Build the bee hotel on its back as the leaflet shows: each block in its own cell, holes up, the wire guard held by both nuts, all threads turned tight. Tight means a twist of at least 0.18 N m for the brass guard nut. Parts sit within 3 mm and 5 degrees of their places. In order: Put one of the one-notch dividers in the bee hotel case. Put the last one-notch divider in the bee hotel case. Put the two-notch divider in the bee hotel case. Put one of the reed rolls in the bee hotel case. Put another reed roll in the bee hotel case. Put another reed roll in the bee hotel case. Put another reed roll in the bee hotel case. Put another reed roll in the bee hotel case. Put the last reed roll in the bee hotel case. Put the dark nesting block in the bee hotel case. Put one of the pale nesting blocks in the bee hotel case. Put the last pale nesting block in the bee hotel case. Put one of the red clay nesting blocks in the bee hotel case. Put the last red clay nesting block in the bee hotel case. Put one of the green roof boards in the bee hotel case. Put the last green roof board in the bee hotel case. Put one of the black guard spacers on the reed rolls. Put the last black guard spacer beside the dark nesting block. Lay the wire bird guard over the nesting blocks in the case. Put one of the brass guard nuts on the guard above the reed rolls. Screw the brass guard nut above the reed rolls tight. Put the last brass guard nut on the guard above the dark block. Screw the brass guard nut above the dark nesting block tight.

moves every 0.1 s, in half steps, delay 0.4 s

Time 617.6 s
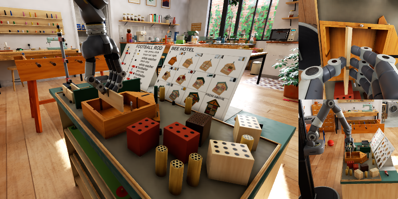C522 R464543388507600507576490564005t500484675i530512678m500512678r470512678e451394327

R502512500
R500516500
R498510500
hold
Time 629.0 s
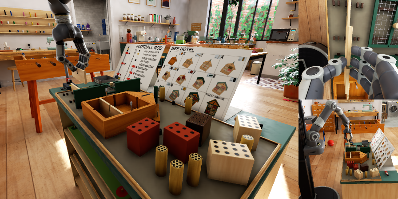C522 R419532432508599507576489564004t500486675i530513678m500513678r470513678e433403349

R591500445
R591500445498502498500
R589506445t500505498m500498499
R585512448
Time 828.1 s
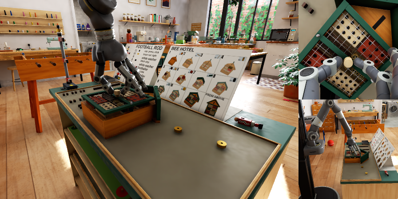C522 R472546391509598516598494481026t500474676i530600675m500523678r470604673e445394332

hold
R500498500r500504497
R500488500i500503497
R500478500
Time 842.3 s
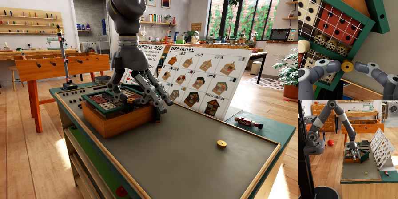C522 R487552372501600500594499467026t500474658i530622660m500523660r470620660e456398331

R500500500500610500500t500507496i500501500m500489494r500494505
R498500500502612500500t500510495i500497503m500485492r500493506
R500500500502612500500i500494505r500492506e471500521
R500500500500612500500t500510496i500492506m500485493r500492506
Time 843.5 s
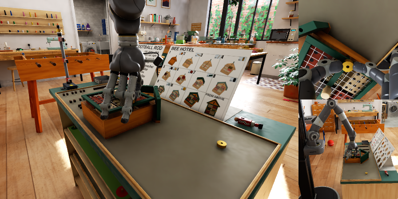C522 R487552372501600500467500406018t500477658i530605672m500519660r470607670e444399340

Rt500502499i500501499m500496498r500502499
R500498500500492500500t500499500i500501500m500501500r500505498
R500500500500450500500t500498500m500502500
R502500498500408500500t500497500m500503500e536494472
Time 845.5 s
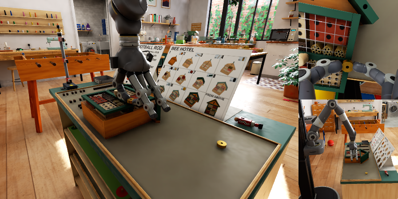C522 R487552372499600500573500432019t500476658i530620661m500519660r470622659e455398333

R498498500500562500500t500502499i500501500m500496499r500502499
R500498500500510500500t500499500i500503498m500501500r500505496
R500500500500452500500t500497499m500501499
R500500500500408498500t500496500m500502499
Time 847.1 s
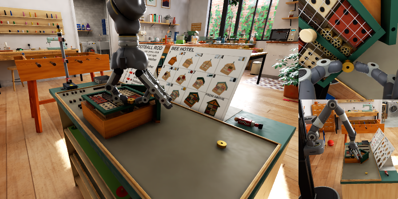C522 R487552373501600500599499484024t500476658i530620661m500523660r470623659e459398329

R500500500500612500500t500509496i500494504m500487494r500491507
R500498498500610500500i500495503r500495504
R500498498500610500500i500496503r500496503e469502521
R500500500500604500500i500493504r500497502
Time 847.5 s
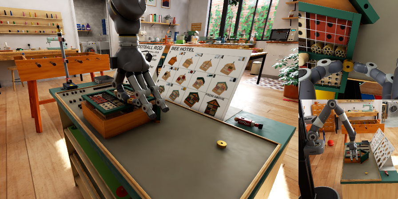C522 R487552372500600500565500424019t500477657i530615665m500519659r470617664e454398333

R500500498500564500500
Ri500497502
Ri500496502
hold
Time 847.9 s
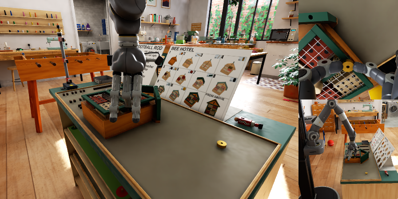C522 R486552372500600500485500401018t500477657i530610669m500519659r470610669e447399338

Rt500507497i500498501m500490496r500499500
Rt500502499i500503499m500496499r500499500
R500498498500490500500t500499500i500504498m500501500r500501500
R500500498500450500500t500498500m500502500
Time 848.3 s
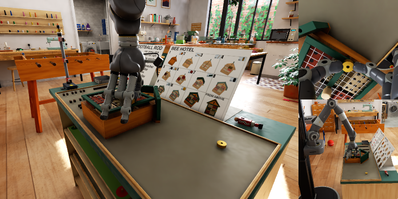C522 R486552372500600500467500406018t500477657i530603673m500519659r470608670e444399340

R502500500500408500500t500497500i500501499m500503500
R502500500500390500500i500501499
R500500500500388500500i500501499
R500500500500390500500i500501499m500500499e538496470
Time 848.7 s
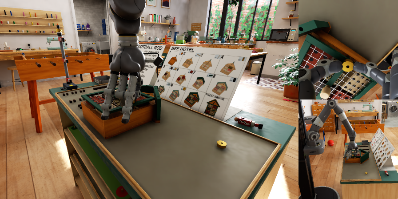C522 R486552372500600500475500403021t500476658i530604673m500520660r470608670e444399340

R502498500500390500500i500511493m500501500r500504497
R502498500500390500500i500524484r500510493
R500500502500396500500t500501500i500528480m500497501r500516487
R500500502500438502500m500496501
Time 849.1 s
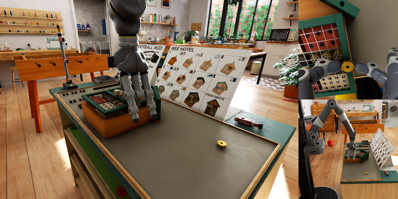C522 R487552372500600500556500417026t500474658i530597677m500523660r470608670e451398335

R500500500500490502500i500510491m500495500
R500500498500548500500m500495500
R498500498500592500500m500499499
R498500500500610500500t500504499i500498502m500494497r500503498
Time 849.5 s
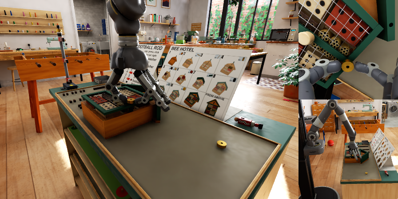C522 R487552373501600500598499482025t500474658i530619662m500522660r470619662e458398330

R498500500500612500500t500508497i500494505m500488494r500499501
R498500500500612500500t500510496i500493506m500485492r500494504
R498500500500612500500i500492506r500492506e471502521
R498500500500610500500t500509496i500492506m500484492r500492506
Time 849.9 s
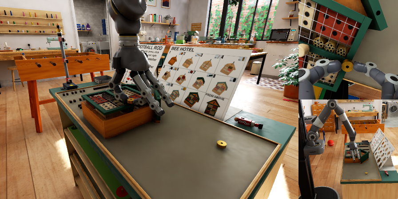C522 R487552372500600500581500441022t500474658i530624657m500520660r470620661e456398331

R498500500500602500500t500507497i500495504m500488495
R498500500500562498500t500502499i500502499m500496498r500501499
R500498500500510498500t500499500i500505496m500501500r500504497
R500500500500452500500t500497500m500502500
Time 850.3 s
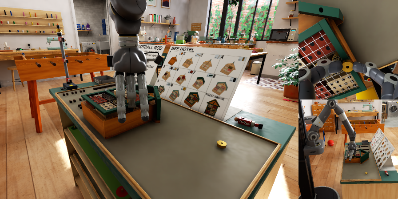C522 R487552372500600500516500401019t500476657i530617663m500518660r470615664e449399337

R500500500500408500500t500497500m500503500
R502500500500390500500
R502500500500388500500
R502500502500388500500
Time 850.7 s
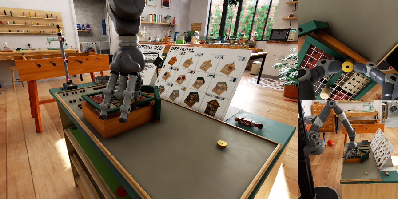C522 R486552372500600500475500403021t500475658i530617664m500520660r470615665e444399340

R502500502500388500500t500501500i500503498m500502500r500503497e538498472
R502500500500390500500i500504497r500506495
R502498500500398500500t500506500i500506495m500495500r500508493
R500498500500438500500m500495500
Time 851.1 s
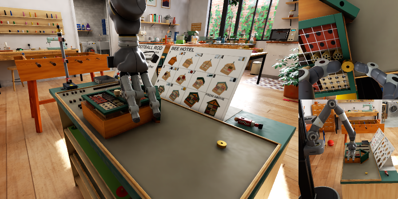C522 R487552372500600500555500417026t500473658i530618662m500522660r470616664e451398335

R500500500500490500500t500501500m500495500
R500500498500548502500m500499499
R500500498500592502500t500503498i500498502m500494497r500498502
R500502500500610500500t500507496i500493506m500488494r500494505
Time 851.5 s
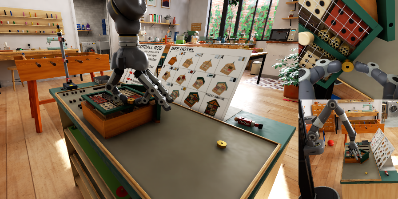C522 R487552373501600500598499481023t500475658i530623658m500521660r470622659e458398330

R500500500500612500500t500510495m500485492r500493506
R498500500500612500500i500492506r500492506e471500521
R498500500500610500500t500510496i500492506m500485493r500492506
R498498500500610500500i500492506r500492506
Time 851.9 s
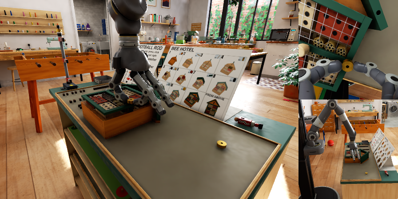C522 R487552372500600500580500440020t500476658i530624658m500519660r470624658e456398331

R498500500500602500500i500492505r500492505
R500500500500562500500i500492505r500492505
Ri500492505r500492505
R500500500500502498500i500492505r500492505
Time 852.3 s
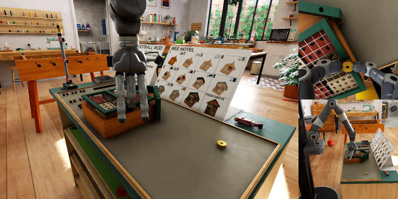C522 R487552372500600501506501400018t500477657i530614666m500518660r470614665e449399337

Ri500492504r500492504
Rr500493503
Rt500507497i500498501m500489495r500497501
Rt500502499i500503499m500496498r500502499
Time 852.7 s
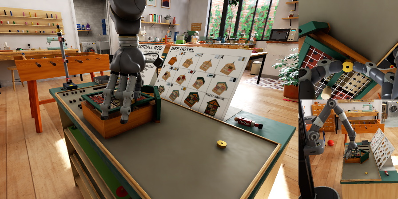C522 R486552372500600501467501406018t500477658i530604672m500519660r470605671e445399340

R500500500500490500500t500499500m500501500r500505498
R500500500500450500500t500498500m500502500
R502500500498408500500t500497500m500503500
R502500500498392500500t500497500
R500500500500390500500
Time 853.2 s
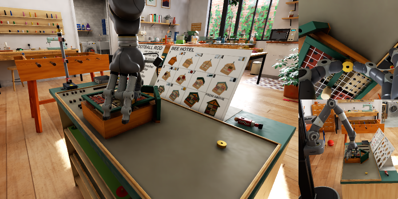C522 R486552372501600500467501406019t500477658i530599675m500519660r470598675e444399340

R500500500500388500500e538496470
R502500500500388500500t500501500i500508495m500501500r500507496
R502500502500390500500t500501500i500514491r500515491
R500498500500398500500t500506500i500522484m500496500r500521485
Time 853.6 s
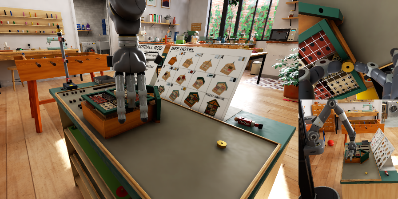C522 R487552372501600500515500401025t500474658i530601674m500522660r470602673e449399337

R500498500500438500500m500495500
R500500500500490502500m500495500r500508493
R500500500500548502500t500499500m500499500
R502500498500594500500t500502498i500499501m500494496r500502498
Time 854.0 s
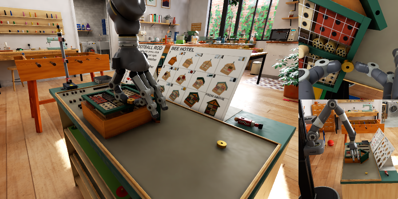C522 R487552373501600500591499458026t500474658i530608670m500523660r470609669e456398331

R500502498500610500500t500506496i500493506m500488493r500497502
R498502500500612500500t500510495m500485492r500493505
R498500500500610500500t500509496i500492506r500492506e471500523
R498498500502610500500t500509496i500492506r500495504
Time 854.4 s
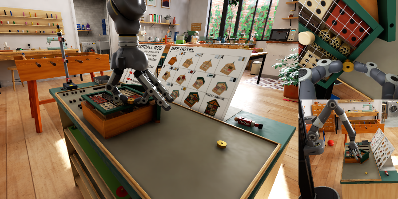C522 R487552373501600500595500469021t500476658i530624658m500520661r470622660e457398330

R498498500502612500500i500492506r500498501
R498500500500602500500t500507497i500495503m500489495
R500498500500562500500t500502499i500501499m500496499
R500498500500512500500t500499500i500505496m500501500
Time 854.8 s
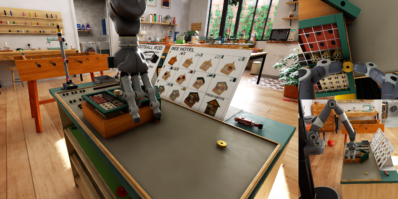C522 R487552372500600500538500407018t500477657i530617663m500519659r470611668e451398336

R500500498500452498500t500498500m500502500r500506496
R500500498498406498500t500497499m500502499r500506496
R502500500498390500500
R502500500500388500500
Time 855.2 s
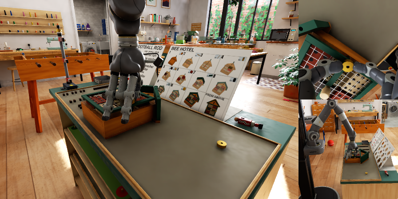C522 R486552372500600501468501405019t500477657i530610668m500519660r470604673e444399340

R502500500500388500500e540496469
R500500500498390500500i500503498m500501500r500509494
R502500502500390500500t500500501i500506495m500502501r500507495
R500500502500398502500t500505501i500509493m500497501r500518486
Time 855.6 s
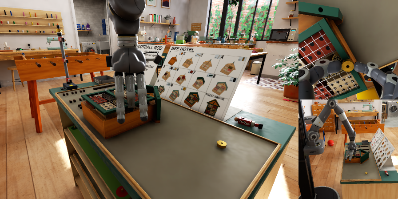C522 R487552372501600500525500403025t500474657i530615665m500522659r470605672e449399337

R500498500500438502500m500496501
R500498500500490500500t500505500m500495500
R500500500500548500500t500499500m500499500
R500500498500592500500t500503498i500498501m500494497r500499500
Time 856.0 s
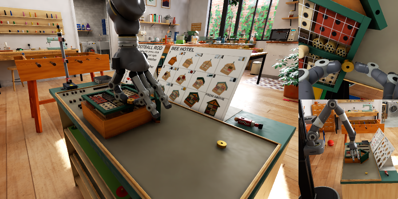C522 R487552373501600500591499458026t500473657i530618663m500523659r470611669e457398331

R500500498500610500500t500506497i500495505m500488494r500495504
R500500500500612500500t500510495i500493506m500485492r500493506
R498500500502612500500i500492506r500492506e473502520
R498500500502612500500t500510496i500492506m500485493r500492506
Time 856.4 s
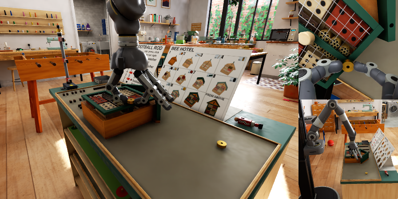C522 R487552373501600500595499468021t500476658i530625657m500520661r470624658e457398330

R498498498500610500500i500492506r500492506
R498498500500602500500i500492505r500492505
R498500500500562500500i500492505r500492505
Ri500492505r500492505
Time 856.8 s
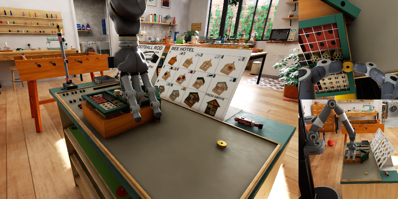C522 R487552372500600500547500412018t500477657i530619662m500519660r470619662e451398336

Ri500492505r500492505
Ri500492504r500493504
R500500500500500500500t500507497i500497502m500489495r500497501
Rt500502499i500502499m500496498r500502499
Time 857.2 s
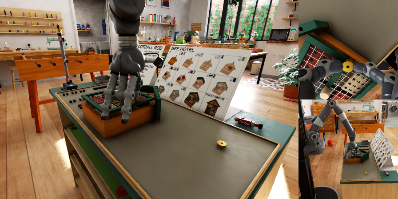C522 R486552372500600500468500405018t500477658i530607670m500519660r470607670e444399340

R500498500500490498500t500499500i500505497m500501500r500505497
R500500498500450498500t500498500m500502500
R500500498500408500500t500497500m500503500
R502500500500392502500t500497500
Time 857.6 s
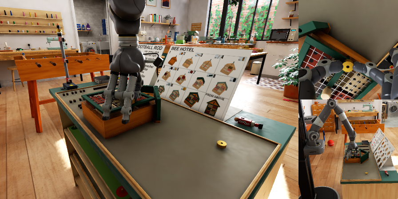C522 R486552372500600500467500405018t500477658i530599675m500519660r470600675e444399341

R502500500500390500500
R502500500500388500500t500498500e538498470
R500498500500388500500t500500499i500509494m500501500r500509494
R502498502500390500500t500501500i500514491r500514490
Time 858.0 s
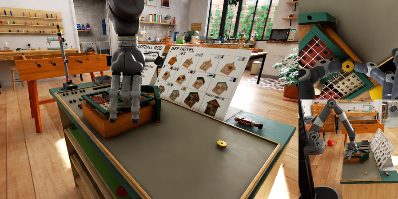C522 R486552372501600500504500400023t500475658i530604672m500521660r470604672e447399338

R500500502498398500500t500506501i500519486m500495500r500519486
R500500500498438502500t500505501
R502500500500490502500t500505500m500495500
R500500500502548500500t500501499m500497499
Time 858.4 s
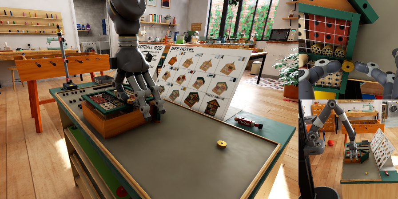C522 R487552372501600500580500439027t500473658i530606671m500523660r470606671e455398332

R500500498500592500500t500504497i500496504m500492495r500496504
R500500498500610500500t500508495i500493506m500487492r500493506
R500500500500612500500t500509495i500493506m500485492e473500522
R498498500500612500500t500510496i500492506m500485493r500492506
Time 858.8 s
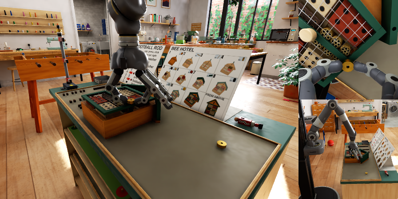C522 R487552373500600500598500482021t500476659i530624658m500520661r470624658e459398330

R498498498500612500500i500492506r500492506
R498498500500610500500i500492506r500492506
R498500500500602500500t500507497i500495503m500489495r500495503
R500498500500562498500t500502499i500502499m500496498r500502499
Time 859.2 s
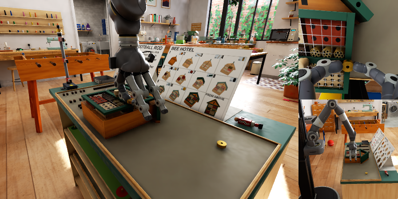C522 R487552372500600500557500418019t500477657i530618662m500519659r470618662e453398334

R500498498500510498500t500499500i500505496m500501500r500506496
R500500498500452500500t500498500m500502500r500505496
R502500500500408500500t500497500i500503498m500503500
R502500500500390500500t500497500i500504497r500503497e538494470
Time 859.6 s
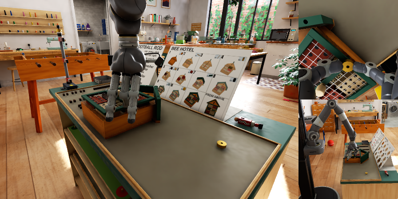C522 R486552372500600500476500403018t500477658i530610669m500519660r470610669e445399340

R500500500500388500500t500498499i500507495m500501499r500504497
R502500500500390500500r500507495
R500500502500390500500t500501500i500505496m500501500r500508494
R500500502500388500500t500501500i500505495m500502500r500509493
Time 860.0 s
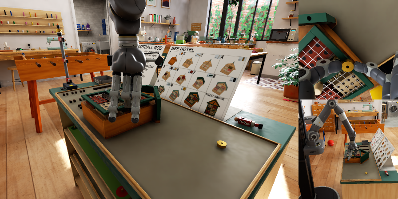C522 R487552372500600500504500400023t500475658i530611668m500521660r470612667e447399338

R500498500500398500500t500505500i500507494m500496500r500509492
R500498500500438502500t500505500
R500500500500490502500t500505500
R500500500500548500500t500499500m500499500
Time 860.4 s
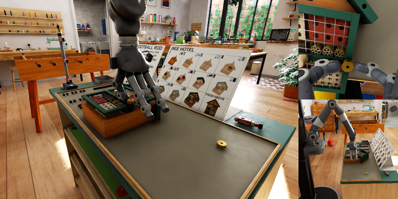C522 R487552372501600500572500431026t500473657i530617664m500522660r470615666e455398333

R500500498500592500500t500502498i500498501m500494497r500501499
R500500498500610500500t500506496i500494505m500489494r500498502e475500520
R500502498500612500500t500509495i500493506m500485492r500494505
R500500498500612500500i500492506r500492506
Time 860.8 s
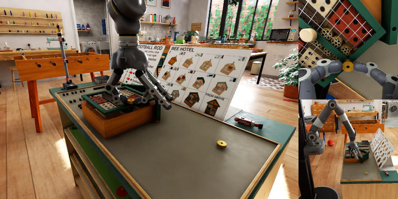C522 R487552373500600500598500482021t500476658i530625657m500521660r470621660e459398329

R498498500500612500500t500509496i500492506r500491506
R498500500500610500500i500492506m500487494r500493505
R498498500500602500500i500492505r500492505
R498498500500562500500i500492505r500492505
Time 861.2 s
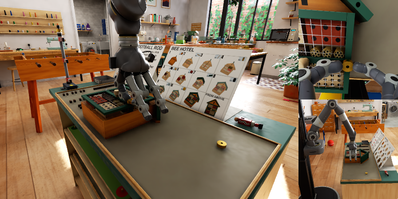C522 R487552372500600500557500418019t500477657i530620661m500519659r470619662e453398334

R500500500500520498500t500509496i500492505
Ri500492505r500495503
R500498500500498500500i500493504r500496502
hold
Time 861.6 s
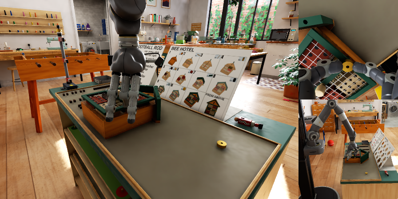C522 R486552372500600500476500403018t500477657i530610668m500519659r470609669e445399340

hold
Rt500507497m500489495r500499501
R500500498500490500500t500502499i500501500m500496499r500501500
R500500498500450500500t500499500m500501500
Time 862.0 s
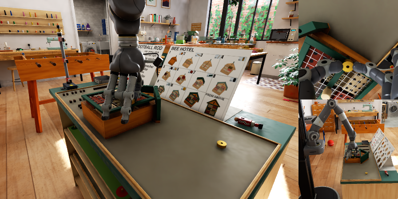C522 R486552372500600500467500406018t500477657i530601674m500519659r470602674e444399341

R500500500500410500500t500498500m500502500e532494475
R502500500500392500500t500497500m500503500
R502498500500388500500
R500500500500388500500
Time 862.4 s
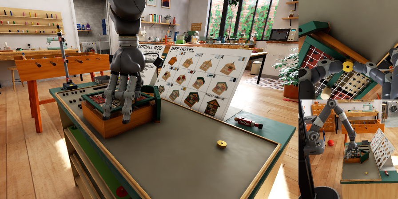C522 R487552372500600500470500405019t500477657i530599675m500519659r470600674e444399340

R500500500500390500500
R502500502500390502500i500510494m500501500r500510494
R502500502500398502500t500506500i500525482m500496500r500524483
R500500500500438500500m500495500
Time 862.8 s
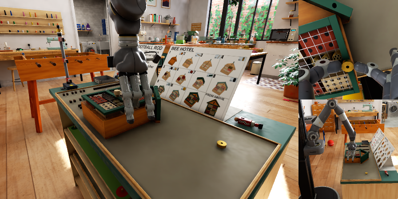C522 R487552372500600500546500411025t500474657i530600675m500522660r470601674e451398335

R500498498500490500500t500501500
R500500498500548500500m500499500
R500500498500592502500t500503498i500499500m500494496r500501499e482500515
R500500498500610502500t500508497i500495504m500489494r500497502
